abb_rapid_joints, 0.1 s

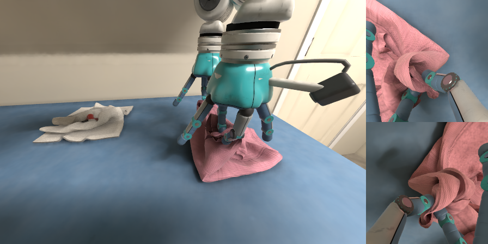R joints 92 26 -85 75 97 -79 -119, 494 -41 114, -3 0 -100, -99 -10 3, 0, tips 0 3 120, 76 0 122, 0 16 121, -83 0 119. L joints 94 14 -82 95 -91 79 -74, 343 -64 112, 2 -2 -100, -99 -10 -2, 0, tips 0 1 123, 76 0 122, 0 -13 122, -80 0 120. Torso joints 438. Base. Head 3 32. Camera 168 5 252, 85 4 -53, 5 -100 0
T_ROB_R: MoveAbsJ [91.6,25.8,-85.3,75.1,97.5,-79.3,-119.3], vmax, fine, tool0;
T_ROB_R: g_MoveTo 0.0;
T_ROB_R: Set_thumb [0.0,2.6,120.3];
T_ROB_R: Set_index [75.8,0.0,121.7];
T_ROB_R: Set_middle [0.0,16.0,121.0];
T_ROB_R: Set_ring [-83.0,0.0,118.8];
T_ROB_L: MoveAbsJ [93.5,13.8,-82.4,95.2,-91.4,79.4,-74.5], vmax, fine, tool0;
T_ROB_L: g_MoveTo 0.2;
T_ROB_L: Set_thumb [0.0,0.6,122.5];
T_ROB_L: Set_index [75.6,0.0,122.1];
T_ROB_L: Set_middle [0.0,-13.0,122.0];
T_ROB_L: Set_ring [-80.5,0.0,120.3];
Set_torso [437.7];
Set_base [0.0,0.0,0.0];
Set_head [2.8,31.6];

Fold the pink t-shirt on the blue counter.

T_ROB_R: MoveAbsJ [90.9,27.1,-85.2,75.2,97.2,-79.4,-122.6], vmax, fine, tool0;
T_ROB_R: Set_thumb [0.0,23.4,101.7];
T_ROB_R: Set_index [75.5,0.0,121.9];
T_ROB_R: Set_middle [0.0,-17.0,96.5];
T_ROB_R: Set_ring [-85.5,0.0,117.0];
T_ROB_L: MoveAbsJ [93.4,11.7,-82.2,91.8,-91.7,78.6,-74.4], vmax, fine, tool0;
T_ROB_L: g_MoveTo 0.6;
T_ROB_L: Set_thumb [0.0,-24.8,101.1];
T_ROB_L: Set_index [75.2,0.0,122.2];
T_ROB_L: Set_middle [0.0,22.1,93.6];
T_ROB_L: Set_ring [-84.2,0.0,117.3];
Set_base [0.3,0.0,0.0];
Set_head [2.7,31.6];
